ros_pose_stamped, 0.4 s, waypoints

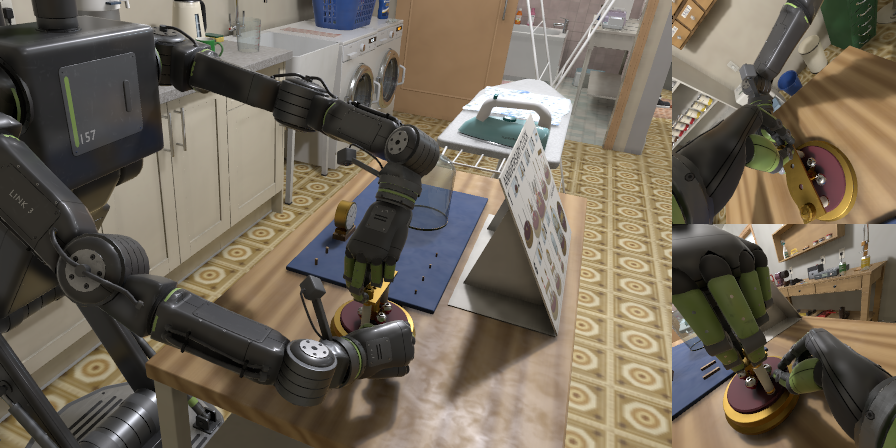R 635 -9 43, -25 81 -54, 88 42 21, 0, tips 18 40 124, 16 57 126, 6 44 75, -10 40 66, -21 39 59. L 593 -13 112, 1 2 -100, 9 100 2, 2, tips 18 -40 122, 24 -54 126, 6 -60 124, -10 -43 56, -22 -42 51. Base. Camera 814 -677 596, -34 81 -47, 91 41 6
right_pose: {position: {x: 0.6348, y: -0.0090, z: 0.0425}, orientation: {x: -0.426, y: -0.766, z: -0.332, w: 0.348}}
right_gripper: {position: 0.0000}
right_thumb: {thumb_x: 0.0184, thumb_y: 0.0402, thumb_z: 0.1237}
right_index: {index_x: 0.0161, index_y: 0.0565, index_z: 0.1256}
right_middle: {middle_x: 0.0061, middle_y: 0.0437, middle_z: 0.0748}
right_ring: {ring_x: -0.0098, ring_y: 0.0401, ring_z: 0.0665}
right_little: {little_x: -0.0213, little_y: 0.0393, little_z: 0.0593}
left_pose: {position: {x: 0.5925, y: -0.0132, z: 0.1123}, orientation: {x: 0.045, y: 0.999, z: 0.012, w: 0.005}}
left_gripper: {position: 0.0020}
left_thumb: {thumb_x: 0.0179, thumb_y: -0.0403, thumb_z: 0.1219}
left_index: {index_x: 0.0243, index_y: -0.0543, index_z: 0.1256}
left_middle: {middle_x: 0.0057, middle_y: -0.0603, middle_z: 0.1240}
left_ring: {ring_x: -0.0101, ring_y: -0.0430, ring_z: 0.0561}
left_little: {little_x: -0.0220, little_y: -0.0421, little_z: 0.0511}
base: {forward: 0.0000, left: 0.0000, turn_left: 0.000}

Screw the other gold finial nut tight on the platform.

right_pose: {position: {x: 0.6340, y: -0.0127, z: 0.0319}, orientation: {x: -0.431, y: -0.769, z: -0.325, w: 0.343}}
right_gripper: {position: 0.0063}
right_thumb: {thumb_x: -0.0036, thumb_y: 0.0292, thumb_z: 0.1227}
right_index: {index_x: 0.0158, index_y: 0.0567, index_z: 0.1257}
right_middle: {middle_x: 0.0061, middle_y: 0.0437, middle_z: 0.0749}
right_ring: {ring_x: -0.0098, ring_y: 0.0409, ring_z: 0.0660}
right_little: {little_x: -0.0211, little_y: 0.0393, little_z: 0.0593}
left_pose: {position: {x: 0.5938, y: -0.0119, z: 0.1148}, orientation: {x: 0.045, y: 0.999, z: 0.008, w: 0.004}}
left_gripper: {position: 0.0000}
left_thumb: {thumb_x: 0.0158, thumb_y: -0.0428, thumb_z: 0.1217}
left_index: {index_x: 0.0226, index_y: -0.0480, index_z: 0.1237}
left_middle: {middle_x: 0.0057, middle_y: -0.0578, middle_z: 0.1233}
left_ring: {ring_x: -0.0107, ring_y: -0.0437, ring_z: 0.0562}
left_little: {little_x: -0.0213, little_y: -0.0413, little_z: 0.0507}
base: {forward: -0.0001, left: 0.0000, turn_left: 0.000}
